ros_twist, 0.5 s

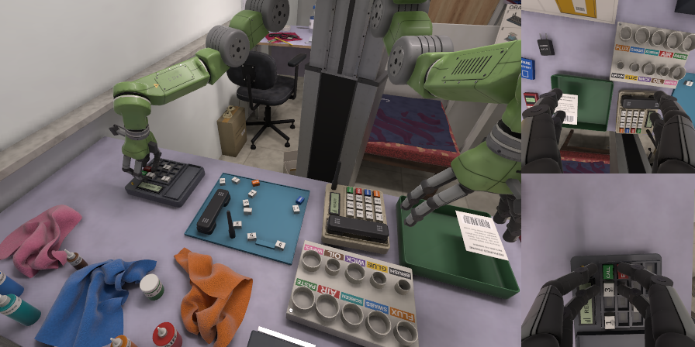R 564 -323 55, 8 -24 -97, -95 -32 0, 28, tips 18 -22 147, 18 21 147, -18 21 146, -18 -21 147. L 393 430 217, 0 0 -100, 42 -91 0, 126, tips 18 74 147, 18 -74 147, -18 -74 147, -18 74 147. Base. Camera 805 339 579, -57 -47 -68, -61 79 -3

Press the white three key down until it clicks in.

right_twist: {linear: {x: 0.031, y: 0.013, z: 0.009}, angular: {x: 0.06, y: -0.19, z: 0.05}}
right_gripper: {position: 0.033}
right_thumb: {thumb_x: 0.000, thumb_y: 0.003, thumb_z: 0.001}
right_index: {index_x: 0.000, index_y: 0.000, index_z: 0.000}
right_middle: {middle_x: 0.000, middle_y: 0.001, middle_z: -0.001}
right_ring: {ring_x: 0.000, ring_y: 0.000, ring_z: 0.000}
left_twist: {linear: {x: 0.000, y: 0.000, z: 0.000}, angular: {x: 0.00, y: 0.00, z: 0.00}}
left_gripper: {position: 0.126}
left_thumb: {thumb_x: 0.000, thumb_y: 0.000, thumb_z: 0.000}
left_index: {index_x: 0.000, index_y: 0.000, index_z: 0.000}
left_middle: {middle_x: 0.000, middle_y: 0.000, middle_z: 0.000}
left_ring: {ring_x: 0.000, ring_y: 0.000, ring_z: 0.000}
cmd_vel: {linear: {x: 0.000, y: 0.000}, angular: {z: 0.000}}
